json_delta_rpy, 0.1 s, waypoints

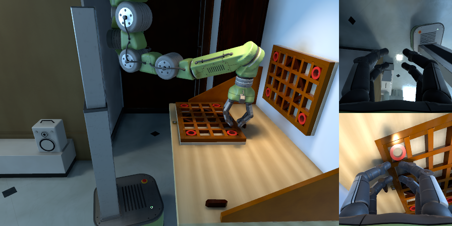R 407 -511 58, -4 3 -100, -86 51 5, 16, tips 18 -17 146, 18 15 145, -18 15 145, -18 -15 145. L 205 480 58, 1 0 -100, -18 -98 0, 30, tips 18 23 147, 18 -23 147, -18 -23 147, -18 23 147. Base. Camera -60 -1153 445, 27 86 -43, 96 -29 1

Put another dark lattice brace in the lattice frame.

{"right": {"position": {"x": 40.7, "y": 23.1, "z": 0.1}, "rotation": {"roll": 0.4, "pitch": 0.5, "yaw": 8.5}, "grip": 0.16, "thumb": {"thumb_x": 0.0, "thumb_y": -1.3, "thumb_z": 1.1}, "index": {"index_x": 0.0, "index_y": 3.6, "index_z": 1.6}, "middle": {"middle_x": 0.0, "middle_y": 3.6, "middle_z": 1.6}, "ring": {"ring_x": 0.0, "ring_y": -3.7, "ring_z": 1.4}}, "left": {"position": {"x": -0.1, "y": 0.5, "z": -0.2}, "rotation": {"roll": 0.0, "pitch": 0.1, "yaw": 0.3}, "grip": 0.23, "thumb": {"thumb_x": 0.0, "thumb_y": -0.4, "thumb_z": 0.2}, "index": {"index_x": 0.0, "index_y": 0.4, "index_z": 0.3}, "middle": {"middle_x": 0.0, "middle_y": 0.4, "middle_z": 0.3}, "ring": {"ring_x": 0.0, "ring_y": -0.4, "ring_z": 0.3}}, "base": {"forward": 0.1, "left": 0.0, "turn_left": 0.0}}
